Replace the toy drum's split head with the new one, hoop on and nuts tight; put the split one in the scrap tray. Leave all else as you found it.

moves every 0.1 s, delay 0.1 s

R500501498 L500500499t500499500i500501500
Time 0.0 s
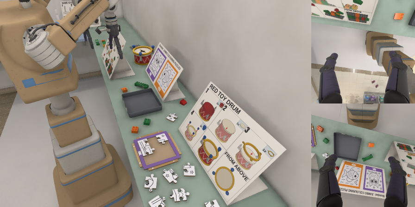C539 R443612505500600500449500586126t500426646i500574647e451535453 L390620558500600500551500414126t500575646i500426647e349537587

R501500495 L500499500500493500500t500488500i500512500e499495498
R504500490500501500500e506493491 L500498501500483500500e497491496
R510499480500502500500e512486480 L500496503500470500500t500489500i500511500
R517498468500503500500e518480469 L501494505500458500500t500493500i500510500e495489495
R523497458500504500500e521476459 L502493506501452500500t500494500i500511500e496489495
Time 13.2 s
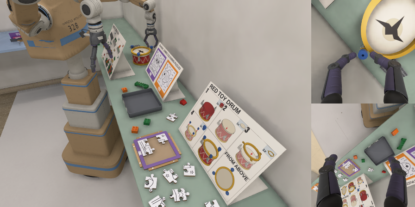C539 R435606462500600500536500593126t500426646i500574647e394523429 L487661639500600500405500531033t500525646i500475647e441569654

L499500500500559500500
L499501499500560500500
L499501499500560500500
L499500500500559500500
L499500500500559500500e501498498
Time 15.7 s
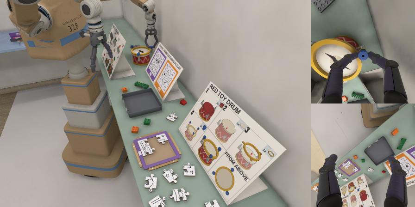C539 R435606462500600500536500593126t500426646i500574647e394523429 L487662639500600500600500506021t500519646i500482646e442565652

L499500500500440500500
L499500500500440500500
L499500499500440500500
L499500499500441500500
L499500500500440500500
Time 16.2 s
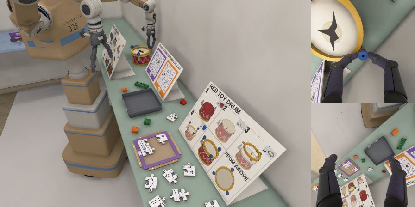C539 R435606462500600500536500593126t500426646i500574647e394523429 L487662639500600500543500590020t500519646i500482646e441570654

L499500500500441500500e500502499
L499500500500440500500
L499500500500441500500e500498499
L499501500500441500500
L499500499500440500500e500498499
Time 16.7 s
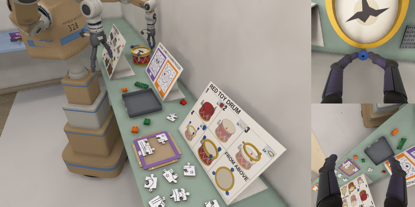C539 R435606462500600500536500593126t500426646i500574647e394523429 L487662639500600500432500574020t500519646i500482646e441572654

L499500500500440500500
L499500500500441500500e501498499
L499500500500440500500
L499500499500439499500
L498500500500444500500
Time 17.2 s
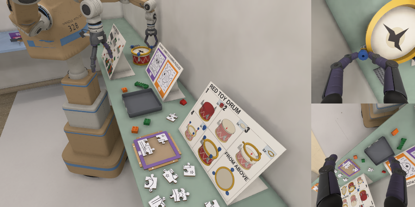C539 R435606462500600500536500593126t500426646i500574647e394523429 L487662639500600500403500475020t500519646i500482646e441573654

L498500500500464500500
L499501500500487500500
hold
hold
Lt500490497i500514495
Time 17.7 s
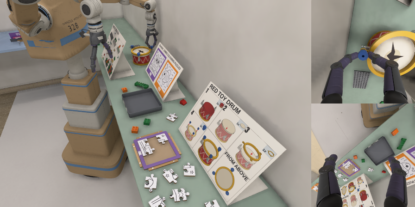C539 R435606462500600500536500593126t500426646i500574647e394523429 L487662639500600500422500437020t500519646i500482646e441574654

Lt500497499i500505499
L499500500t500501500i500499500
L499499500500505500500t500503500i500497500
L499499499500525500500t500505500i500495500e501492499
L499499499500546500500e502486498
L499499500500558499500t500502500
L499500500500559500500
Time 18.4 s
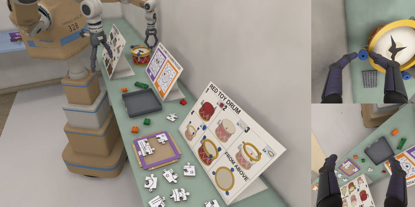C539 R435606462500600500536500593126t500426646i500574647e394523429 L487661639500600500403500477031t500524646i500477647e441570654

L499501500500560500500i500499500
L499500500500559500500t500501500e502491498
L499500500500560500500
L499500499500560500500
L499500499500561500500
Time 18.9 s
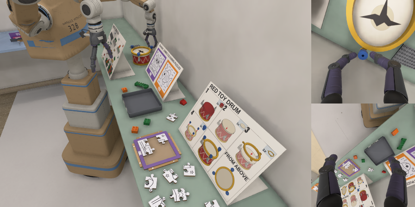C539 R435606462500600500536500593126t500426646i500574647e394523429 L487661639500600500426500567033t500525646i500476647e442567653

L499501500500559500500
L499501500500559500500
L499501500500559500500
L499500500500560500500e501499499
L499500500500560500500
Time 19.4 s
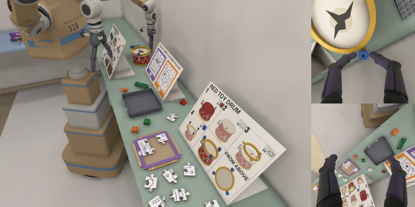C539 R435606462500600500536500593126t500426646i500574647e394523429 L487661639500600500525500597033t500525646i500476647e443564652

L499501500500560500500e501503500
L499502499500561499500
L499502500500560499500e500500501
L499501500500555500500e501501499
L499501500500535500500
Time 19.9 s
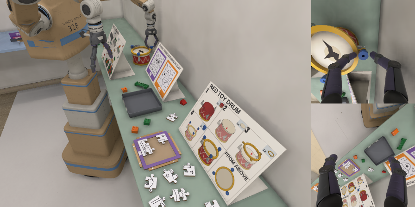C539 R435606462500600500536500593126t500426646i500574647e394523429 L487662639500600500597500522033t500525646i500476647e442564652

L499501500500515500500
hold
hold
Lt500495500i500506500
hold
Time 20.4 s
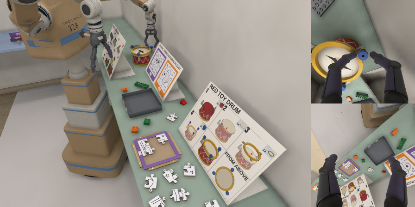C539 R435606462500600500536500593126t500426646i500574647e394523429 L487662639500600500600500491033t500525646i500476647e443565652

L499501500500499500500t500495500
Lt500495500i500505500
L499500500500499500500t500498500i500504499
L499500500500495500500t500494498i500511496
L499501500500475500500t500489495i500518492
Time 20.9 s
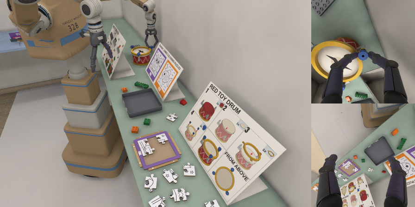C539 R435606462500600500536500593126t500426646i500574647e394523429 L487662639500600500600500493023t500520646i500480647e443565652

L499501500500454500500t500487494i500520491
L499500500500443500500t500487495i500521492
L499500500500440500500i500520492
L499500500501440500500
L499500500500439500500
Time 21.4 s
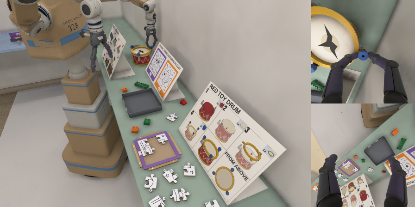C539 R435606462500600500536500593126t500426646i500574647e394523429 L487662639500600500562500578020t500519645i500482646e442569653

L499500500500439500500
L498500500500440500500
L499500499500441500500e501500499
L499500500500439500500
L499500500500439500500e501498499
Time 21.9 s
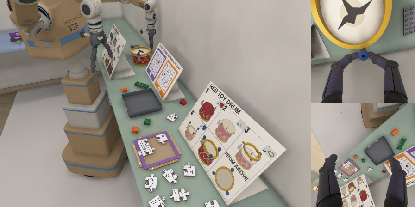C539 R435606462500600500536500593126t500426646i500574647e394523429 L487662639500600500469500595020t500519646i500482646e441572654

L498500500500441500500e500498500
L499500499500441500500
L499500499500440500500e500500499
L499500500500440500500
L499500500500440500500e500496499
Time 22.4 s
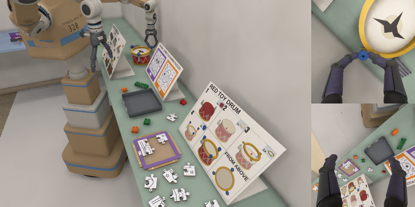C539 R435606462500600500536500593126t500426646i500574647e394523429 L487662639500600500402500518020t500519646i500482646e441572654

L498500500500440500500
L499500500500444500500
L499500500500464500500
L499500500500485499500
hold
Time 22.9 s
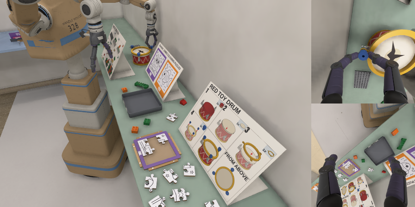C539 R435606462500600500536500593126t500426646i500574647e394523429 L487662639500600500422500437020t500519646i500483646e441573654

L499500500500500500500
hold
hold
Lt500490497i500514495
L499500500500501500500t500497499i500505499
Lt500501500i500499500
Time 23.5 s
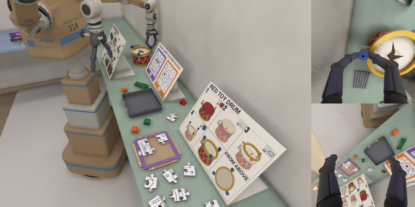C539 R435606462500600500536500593126t500426646i500574647e394523429 L487662639500600500423500437020t500519646i500482646e441573654

L499499500500505500500t500503500i500497500
L499499500500524500500t500504500i500495500
L498499499500546500500e501489499
L498499499500558500500
L499499500500561499500i500498500
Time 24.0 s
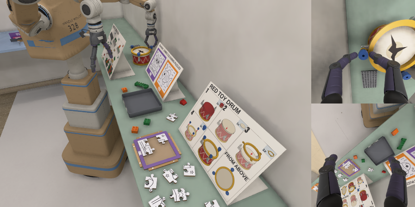C539 R435606462500600500536500593126t500426646i500574647e394523429 L487661639500600500406500466029t500524646i500478647e441571654

L499501500500559500500t500501500
L499501500500559500500
L499501500500560500500i500499500
L499500500500561500500
L499500500500561500500e503489496
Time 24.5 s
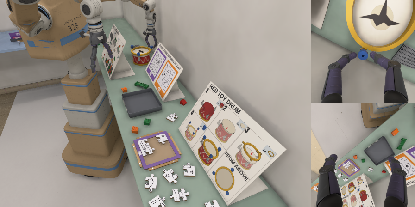C539 R435606462500600500536500593126t500426646i500574647e394523429 L487661639500600500427500568032t500525646i500476647e442568654

L499500499500560500500
L499501500500560500500
L499501500500560500500e501500499
L499501500500560500500
L499501500500560500500e501501499
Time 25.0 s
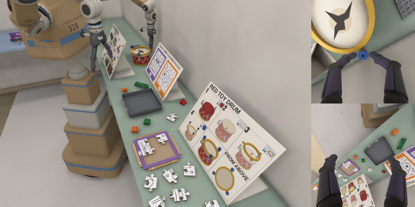C539 R435606462500600500536500593126t500426646i500574647e394523429 L487661639500600500527500596033t500525646i500475647e443564652

L499500499500560499500
L499502500500560499500e499500500
L499502500500560500500e500503499
L499502501500556500500
L499501500500536500500
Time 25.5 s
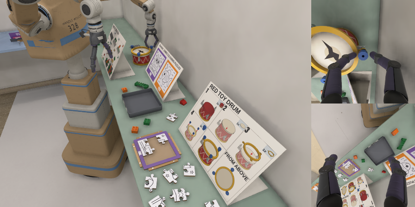C539 R435606462500600500536500593126t500426646i500574647e394523429 L487662639500600500598500521033t500525646i500475647e443564652

L499500499500514500500
hold
hold
L499501500500499499500t500495500i500505500
hold
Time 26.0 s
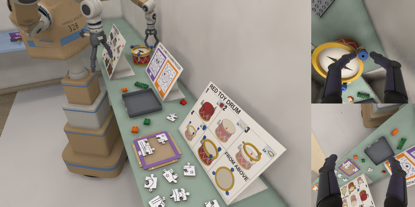C539 R435606462500600500536500593126t500426646i500574647e394523429 L487662639500600500599500489033t500525646i500475647e443564652

L499501500500499500500t500495500i500505500
L499500500t500495500i500505500
L499500500500499500500t500497499i500504499
L499500500500495500500t500493497i500511496
L498501500500475500500t500489495i500518492
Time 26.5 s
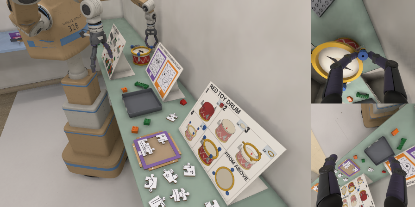C539 R435606462500600500536500593126t500426646i500574647e394523429 L487662639500600500599500490023t500520646i500480647e443564652

L499501500500454500500t500487495i500519492
L499500500500442500500i500519492
L499500500500441500500i500519493
L499500500500439500500
L499500500500439500500i500518493
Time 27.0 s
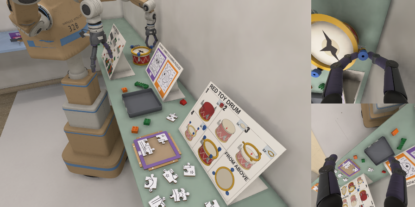C539 R435606462500600500536500593126t500426646i500574647e394523429 L487662639500600500579500562020t500519645i500482646e442568653

L499500499500440500500
L499500500500439500500
L499500500500440500500e501503499
L499500500500441500500
L498500499500440500500e501498499
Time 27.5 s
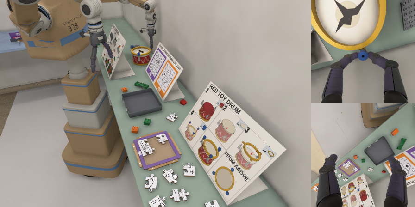C539 R435606462500600500536500593126t500426646i500574647e394523429 L487662639500600500471500596020t500519646i500482646e441572654

L498500500500439500500
L499500500500440500500e500499499
L499500500500440500500e500498499
L499500499500439500500e500497499
L499500499500439500500
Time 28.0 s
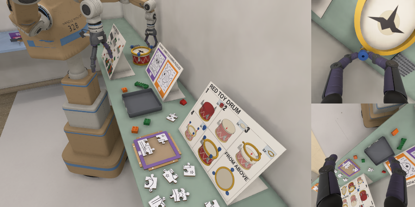C539 R435606462500600500536500593126t500426646i500574647e394523429 L487662639500600500404500530020t500519646i500482646e441572654

L499500500500440500500
L499500500500444499500
L499500500500464499500
L499500500500486500500
hold
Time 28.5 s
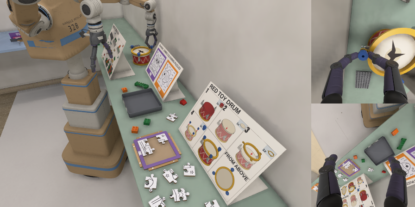C539 R435606462500600500536500593126t500426646i500574647e394523429 L487662639500600500421500439020t500519646i500482646e441574654

hold
Lt500490497i500514495
Lt500497499i500505499
Lt500501500i500499500
L499499500500505500500t500503500i500497500
L499499500500525500500t500504500i500496500e501492499
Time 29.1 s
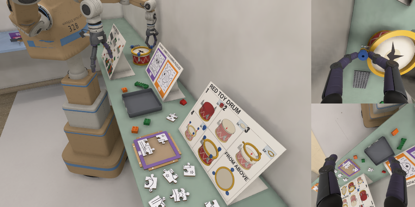C539 R435606462500600500536500593126t500426646i500574647e394523429 L487662639500600500422500437023t500520646i500480647e441574654

L499498499500547500500e502485498
L499499499500558499500
L499500500500560500500t500501500i500498500
L499501501500559500500t500501500
L499500500500560500500t500501500
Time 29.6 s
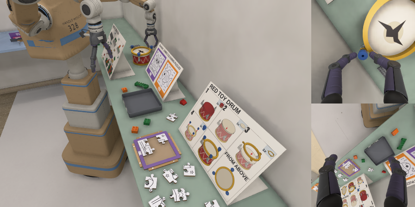C539 R435606462500600500536500593126t500426646i500574647e394523429 L487661639500600500402500522031t500524646i500477647e441569654

L499501500500560500500t500501500
L499500499500561500500
L499500499500560500500e503489496
L499501499500560500500
L499501500500561500500
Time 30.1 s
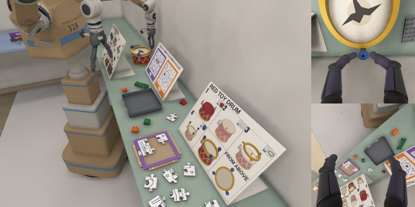C539 R435606462500600500536500593126t500426646i500574647e394523429 L487661639500600500485500599032t500525646i500476647e442565653

L499501500500561500500e501498498
L499500500500560500500
L499501500500560500500e501500499
L499501500500561499500e499502502
L498502501500560500500e500503501
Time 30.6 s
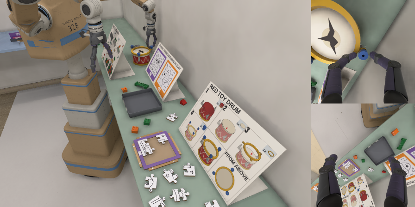C539 R435607462500600500536500593126t500426646i500574647e394523429 L487662639500600500575500567032t500525646i500476647e443564652

L499501500500560500500
L499502500500556500500e501502499
L499501499500537499500
L499501500
hold
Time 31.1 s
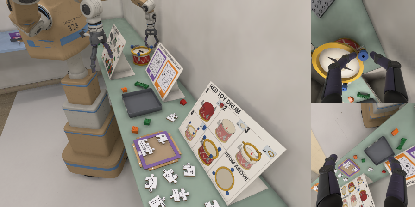C539 R435606462500600500536500593126t500426646i500574647e394523429 L487662639500600500599500486032t500525646i500476647e442565652

L499500500500500500500
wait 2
Lt500495500i500505500
L499500500500499500500
Lt500495500i500505500
L499500500500499500500t500495500i500505500
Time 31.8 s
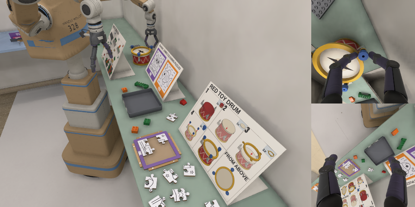C539 R435606462500600500536500593126t500426646i500574647e394523429 L487662639500600500599500487025t500521646i500480647e442565653

Lt500497499i500504499
L499501500500495500500t500493497i500511496
L499501500500475500500t500488495i500518492
L499500500500453500500t500487495i500519492
L499500500500442500500t500487495
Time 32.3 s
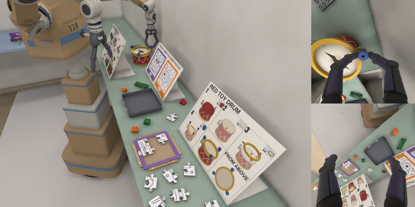C539 R435606462500600500536500593126t500426646i500574647e394523429 L487662639500600500598500520020t500519646i500482646e442566653

L499500500500439500500
L499500500500439500500
L499500500500440500500
L499500500500439500500
L499500499500438500500e501503499
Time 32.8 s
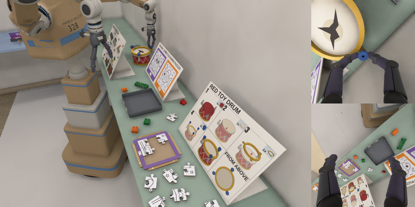C539 R435606462500600500536500593126t500426646i500574647e394523429 L487662639500600500537500593020t500519645i500482646e441570654

L499500499500439500500
L499500499500440500500e500499499
L498500500500440500500
L499500500500440500500e501498499
L499500501500440500500
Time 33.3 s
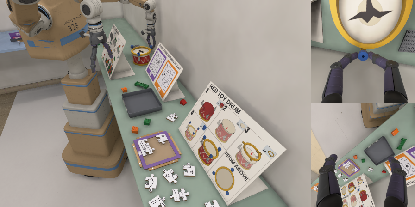C539 R435606462500600500536500593126t500426646i500574647e394523429 L487662639500600500426500567020t500519645i500482646e441572654

L499500500500439500500e500497499
L499500500500439500500
L499500499500439500500e502498498
L499500500500439500500
L499500500500443499500
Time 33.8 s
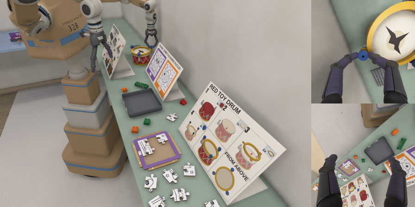C539 R435606462500600500536500593126t500426646i500574647e394523429 L487662639500600500403500475020t500519645i500482646e441572654

L499500500500464499500
L499500500500487500500
hold
hold
Lt500491497i500514495
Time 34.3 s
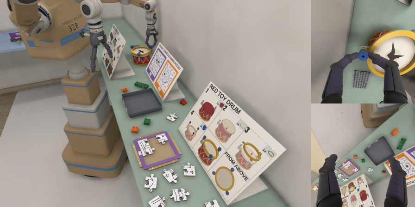C539 R435606462500600500536500593126t500426646i500574647e394523429 L487662639500600500422500437020t500519645i500482646e441573654

Lt500497499i500505499
Lt500501500i500499500
L499499499500504500500t500503500i500497500
L499499499500523500500t500504500i500496500
L499499500500543500500e501492499
L498499500500554500500i500497500
L499499500500556500500t500501500
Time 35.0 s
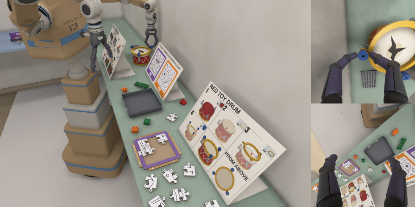C539 R435606462500600500536500593126t500426646i500574647e394523429 L487661639500600500407500464028t500523646i500478646e441572654

L499500500500556500500t500501500i500498500
L499501500500554500500e501492498
L499501500500555500500
L499500500500555500500
L499500499500555500500
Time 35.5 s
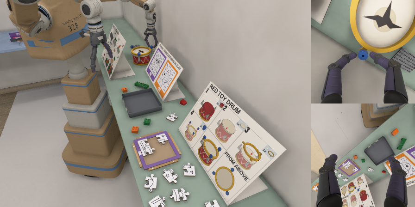C539 R435606462500600500536500593126t500426646i500574647e394523429 L487661639500600500419500559032t500525646i500476646e442568653

L499500499500555500500e501490496
L499501500500556500500
L499501500500556500500
L499501500500556500500e502498499
L499500500500556500500
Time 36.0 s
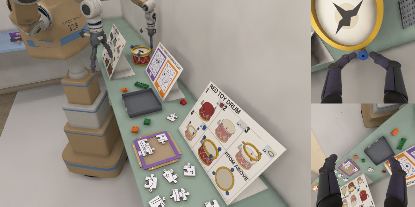C539 R435606462500600500536500593126t500426646i500574647e394523429 L487661639500600500505500600032t500525646i500476646e443564652

L499500500500554500500e500502500
L499500500500556500500
L498502500500556500500e500502500
L499501500500554500500
L499502500500554500500e501501499
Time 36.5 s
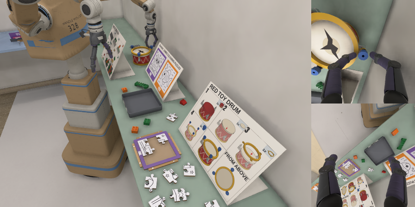C539 R435606462500600500536500593126t500426646i500574647e394523429 L487661639500600500592500539032t500525646i500476646e443564652

L499501500500551499500
L499502500500534499500
L500500500500513500500
hold
hold
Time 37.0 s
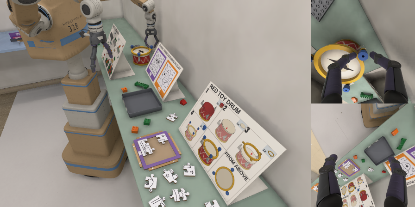C539 R435606462500600500536500593126t500426646i500574647e394523429 L487662639500600500598500481032t500525646i500476646e443564652

L498501500t500496500i500505500
L498501500500499500500
Lt500496500
L499500500500499500500t500496500i500505500
Lt500496500i500504500
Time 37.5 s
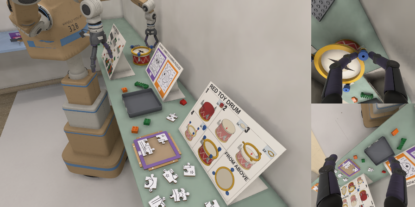C539 R435606462500600500536500593126t500426646i500574647e394523429 L487662639500600500598500482025t500521646i500480646e443564652

L499500500500495499500t500498499i500503499
L499500500500477499500t500494497i500510496
L499501500500458500500t500489496i500517493
L499501500500448500500t500488495i500518492
L499500500500444500500t500488496i500518493
